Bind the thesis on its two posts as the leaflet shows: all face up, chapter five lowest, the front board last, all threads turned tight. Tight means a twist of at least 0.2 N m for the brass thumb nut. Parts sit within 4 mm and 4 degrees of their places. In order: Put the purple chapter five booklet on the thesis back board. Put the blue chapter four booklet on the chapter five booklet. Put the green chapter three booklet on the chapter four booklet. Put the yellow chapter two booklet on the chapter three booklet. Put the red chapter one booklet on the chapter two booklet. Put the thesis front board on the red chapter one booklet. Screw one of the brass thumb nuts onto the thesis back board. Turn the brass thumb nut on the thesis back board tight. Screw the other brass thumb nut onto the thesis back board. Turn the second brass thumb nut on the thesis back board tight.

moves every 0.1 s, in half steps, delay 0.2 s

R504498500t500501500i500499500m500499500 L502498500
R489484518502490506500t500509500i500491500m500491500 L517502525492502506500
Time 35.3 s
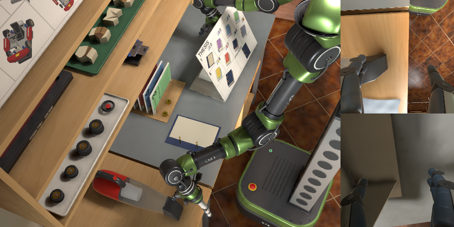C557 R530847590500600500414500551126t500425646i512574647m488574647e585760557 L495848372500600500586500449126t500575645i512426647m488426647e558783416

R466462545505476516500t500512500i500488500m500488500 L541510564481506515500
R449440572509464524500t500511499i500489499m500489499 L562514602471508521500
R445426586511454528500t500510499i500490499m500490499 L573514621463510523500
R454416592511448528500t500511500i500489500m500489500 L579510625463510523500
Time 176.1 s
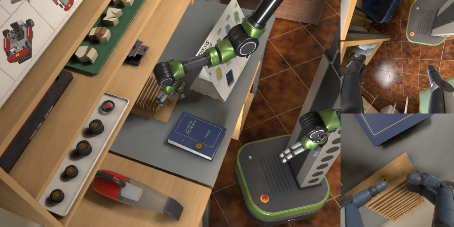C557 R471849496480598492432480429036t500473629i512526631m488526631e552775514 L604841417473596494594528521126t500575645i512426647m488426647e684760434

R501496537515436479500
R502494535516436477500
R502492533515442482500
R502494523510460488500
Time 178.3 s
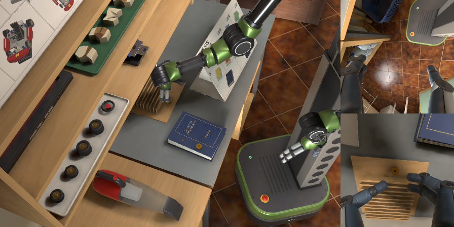C557 R472851505500600500479500402036t500473629i512526631m488526631e548777513 L604844417473596494594528521126t500575645i512426647m488426647e683763434

R502536501e500544500 L502536501e500542500
hold
hold
hold
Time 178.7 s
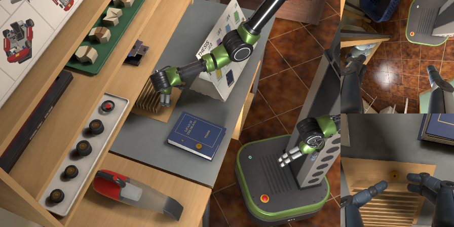C557 R471859505500600500479500402036t500473629i512526631m488526631e548784513 L604852417473596494594528521126t500575645i512426647m488426647e684771434

hold
R502500507
R501498514
R501498514
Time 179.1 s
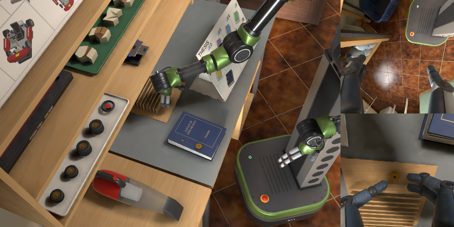C557 R471859505500600500479500402036t500473629i512526631m488526631e548784513 L604853417473596494594528521126t500575645i512426647m488426647e684771434

hold
hold
hold
hold
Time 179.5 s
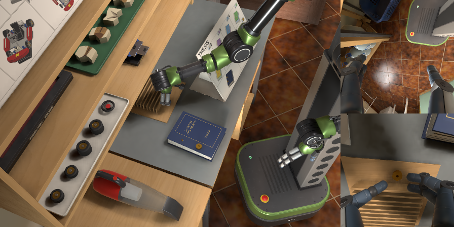C557 R471859507500600500479500402036t500473629i512526631m488526631e548785514 L604853417473596494594528521126t500575645i512426647m488426647e684771434

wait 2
R500522500
R499542502
R499550502
R499544502
R500532500
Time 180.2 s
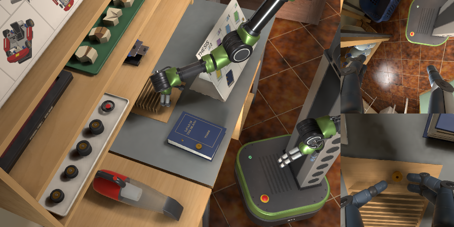C557 R471863507500600500479500402036t500473629i512526631m488526631e546783513 L604853417473596494594528521126t500575645i512426647m488426647e684771434

R503522500
R503512500
hold
hold
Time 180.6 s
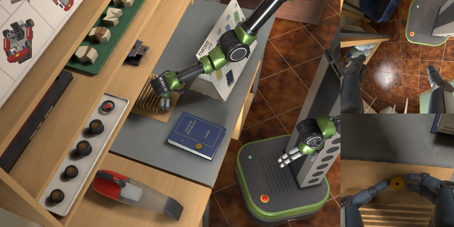C557 R471869507500600500479500402036t500473629i512526631m488526631e544782513 L604853417473596494594528521126t500575645i512426647m488426647e684771434

hold
Rt500503501i500496500m500496500
Rt500504501i500495500m500495500
Ri500495500m500495500
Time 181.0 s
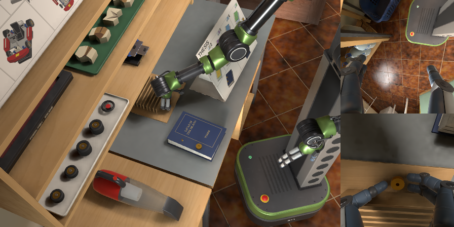C557 R471869507500600500479500402035t500473629i512525631m488525631e544781513 L604853417473596494594528521126t500575645i512426647m488426647e684771434

Rt500504500i500495500m500495500
Rt500504500i500495500m500495500
Rt500504500i500495500m500495500
Rt500504501i500495500m500495500
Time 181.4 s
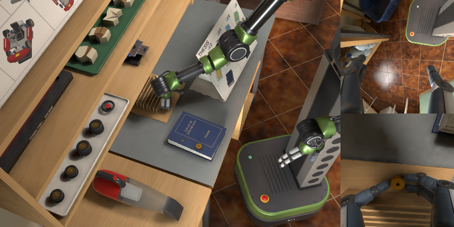C557 R471869507500600500479500402024t500478629i512519631m488519631e544781513 L604853417473596494594528521126t500575645i512426647m488426647e684771434

Rt500504501i500495500m500495500
Rt500500501i500499500m500499500
Rt500507496i500495497m500495497
Rt500515490i500489493m500489493
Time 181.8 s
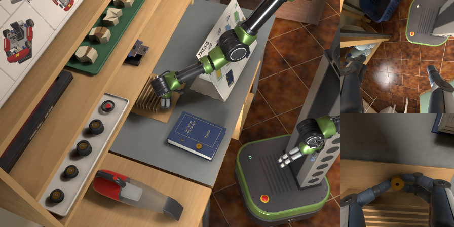C557 R471869507500600500479500402019t500480629i512515631m488516631e544781513 L604853417473596494594528521126t500575645i512426647m488426647e684771434

Rt500519487i500485491m500485491
R503500500t500517489m500486492
R503492500i500486493m500485493
R503482500t500515492m500485492
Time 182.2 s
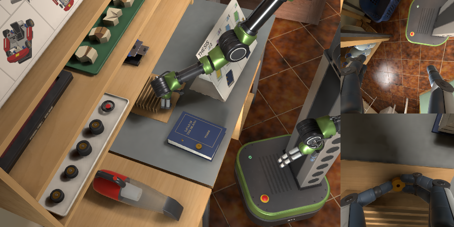C557 R471869507500600500479500402013t500484625i512514629m488515629e544782513 L604853417473596494594528521126t500575645i512426647m488426647e684771434

R502462501
R501448496500494500500i500486492
R504444467495466496500
R507448435491432492500
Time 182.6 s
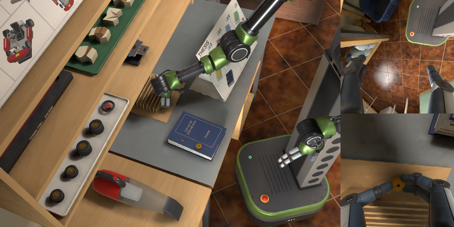C557 R471865507500600500480500402013t500484626i512514630m488515630e546783513 L604853417473596494594528521126t500575645i512426647m488426647e684771434

R509454411488406490500
R511458402485394490500
R513460399486390491500
R519464399487390494500
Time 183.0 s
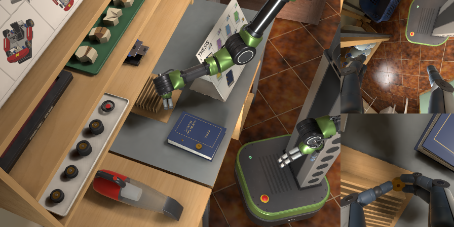C557 R472857494506600495525494403013t500484626i512514630m488515630e552786511 L604853417473596494594528521126t500575645i512426647m488426647e684771434

R523470397490388497500
R527476395491388498500
R527482392492390501500
R529488394492390504500t500514493
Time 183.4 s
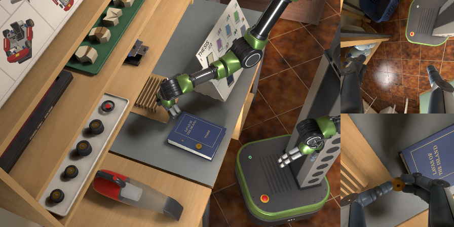C557 R476852477514599495577486438013t500484626i512514630m488515630e558789508 L604853417473596494594528521126t500575645i512426647m488426647e684771434

R531496393492390506500
R536506394492390509500
R549520397495392509500 L502500501
R558532405496400507500
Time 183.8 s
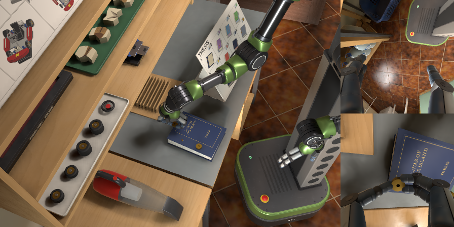C557 R481851459513599500599487497013t500484627i512513630m488514630e563790506 L604853417473596494594528521126t500575645i512426647m488426647e684771434

R548526433498428506500
R529516465
R512506489
hold
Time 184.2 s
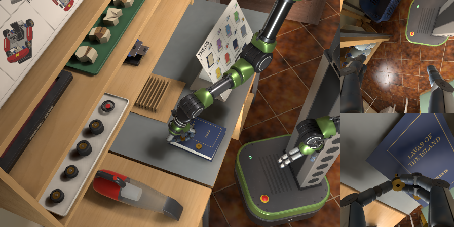C557 R489855446508600504590491542013t500483627i512513630m488514630e567791505 L604853417473596494594528521126t500575645i512426647m488426647e684771434

hold
hold
hold
hold
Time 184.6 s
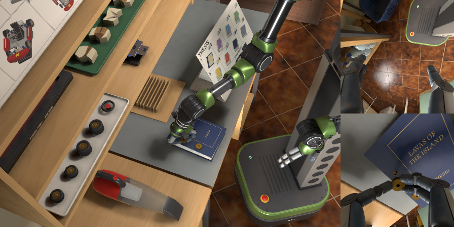C557 R489855446508600504590491543013t500483627i512513630m488514630e567791505 L604853417473596494594528521126t500575645i512426647m488426647e684771434

R497502513499500502500
R491506524496498502500m500485491
R491506524
R494504513497500503500
hold
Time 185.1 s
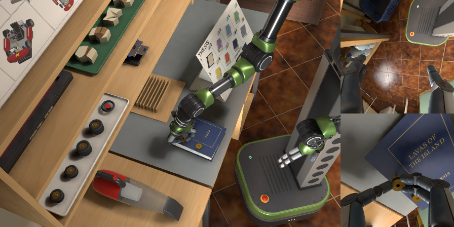C557 R488856448507600503590492544013t500483627i512513630m488514630e568792507 L604853417473596494594528521126t500575645i512426647m488426647e684771434

hold
R502500501
hold
hold
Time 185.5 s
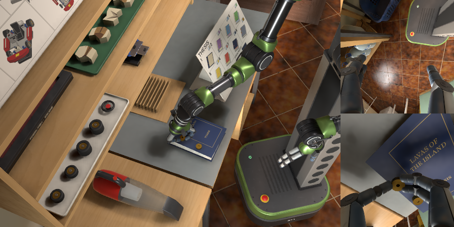C557 R487856449506600502590493543013t500483627i512513630m488514630e568792507 L604853417473596494594528521126t500575645i512426647m488426647e684771434

hold
hold
R502498504
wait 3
R500500500
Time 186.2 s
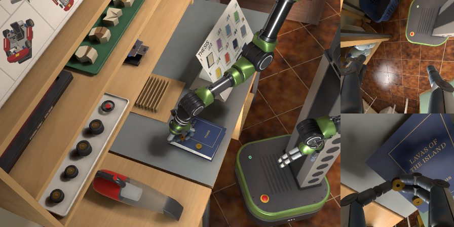C557 R487856449506600502590493543013t500483627i512513630m488514630e568792507 L604853417473596494594528521126t500575645i512426647m488426647e684771434

R498500499
R498504499
R500508500
hold
hold
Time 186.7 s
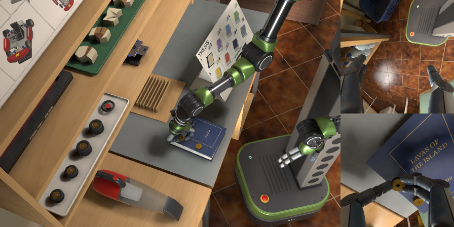C557 R487857449506600502590493543013t500483627i512513630m488514629e568792507 L604853417473596494594528521126t500575645i512426647m488426647e684771434

hold
hold
hold
R503502503
R503504503
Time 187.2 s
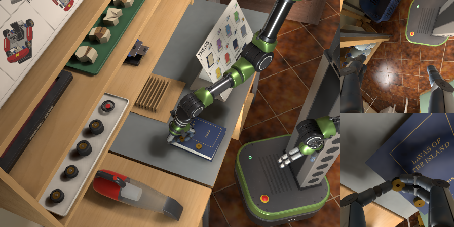C557 R487858449506600502590493543013t500483627i512513630m488514629e568792507 L604853417473596494594528521126t500575645i512426647m488426647e684771434

R503506503500508500500
R503506503500524500500
R503506503500560500500
R505502504501598498500
R505502504501626498500
